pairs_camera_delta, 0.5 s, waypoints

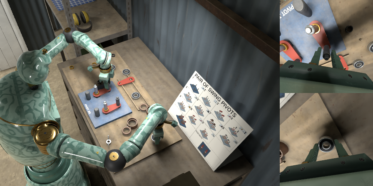R 83 230 1363, 1 66 75, 15 75 -65, 51. L -192 -51 1563, 0 65 76, 20 -74 64, 32. Base. Camera 1233, -1 -66 -75

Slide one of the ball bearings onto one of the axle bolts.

R: position x=-108 y=-89 z=+9 rotation rx=-0.3 ry=+0.2 rz=-0.1 grip=-10 | L: position x=+6 y=-45 z=-33 rotation rx=+0.0 ry=+0.0 rz=+0.0 | base forward=+0 left=+0 turn_left=+0.0
